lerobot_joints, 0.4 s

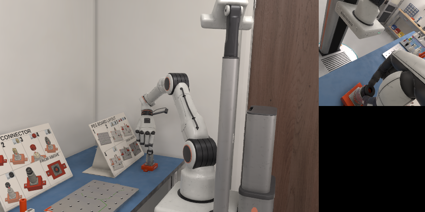R joints 47 37 77 -31 125 156, 427 -348 106, -1 -1 -100, -38 93 0, 15, tips 22 40 176, 22 90 178, 9 64 89, -14 60 80, -31 59 72. Torso joints 505. Base. Camera -217 1196 614, 36 -92 -15, -93 -36 3
{"j1.pos": 46.5, "j2.pos": 37.4, "j3.pos": 77.1, "j4.pos": -31.2, "j5.pos": 124.6, "j6.pos": 156.4, "grip.pos": 11, "thumb_x.pos": 21.5, "thumb_y.pos": 40.2, "thumb_z.pos": 176.1, "index_x.pos": 21.5, "index_y.pos": 89.7, "index_z.pos": 177.9, "middle_x.pos": 8.9, "middle_y.pos": 63.9, "middle_z.pos": 89.5, "ring_x.pos": -14.0, "ring_y.pos": 60.0, "ring_z.pos": 79.5, "little_x.pos": -31.1, "little_y.pos": 59.3, "little_z.pos": 71.9, "t1.pos": 505.0, "forward.pos": 0.0, "left.pos": 0.0, "turn_left.pos": 0.0}

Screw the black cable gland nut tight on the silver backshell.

{"j1.pos": 45.5, "j2.pos": 37.5, "j3.pos": 77.1, "j4.pos": -34.1, "j5.pos": 125.4, "j6.pos": 151.5, "grip.pos": 11, "thumb_x.pos": 21.5, "thumb_y.pos": 39.0, "thumb_z.pos": 176.2, "index_x.pos": 21.5, "index_y.pos": 90.9, "index_z.pos": 177.9, "middle_x.pos": 8.7, "middle_y.pos": 64.1, "middle_z.pos": 89.6, "ring_x.pos": -13.9, "ring_y.pos": 59.1, "ring_z.pos": 79.5, "little_x.pos": -30.6, "little_y.pos": 59.3, "little_z.pos": 71.8, "t1.pos": 504.9, "forward.pos": 0.0, "left.pos": 0.0, "turn_left.pos": 0.0}
